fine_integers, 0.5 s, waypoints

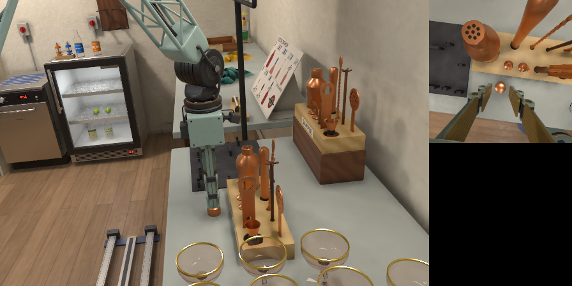R 701 51 65, 0 0 -100, -67 -75 -1, 52. Camera 123 -583 613, 62 66 -43, 69 -71 -8
70072,5118,6507,-29317,11165,-48,5226

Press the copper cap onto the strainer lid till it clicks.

70116,5093,2909,-29321,11167,-33,5226
